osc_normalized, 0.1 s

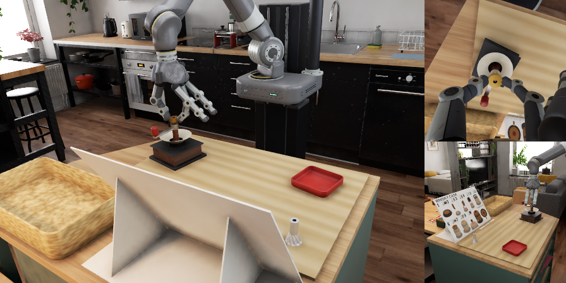R 599 -39 160, 0 0 -100, -22 98 0, 25, tips 0 -26 176, 30 126 155, 0 23 178, -30 126 156. Base. Camera 1361 702 534, -72 -56 -41, -59 80 -6

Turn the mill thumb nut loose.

[-0.001, -0.001, -0.002, 0.002, -0.001, 0.308, 0.86, 0.000, 0.000, 0.000, 0.000, 0.000, 0.000, 0.000, 0.000, 0.000, 0.000, 0.000, 0.000, 0.000, 0.000, 0.000]
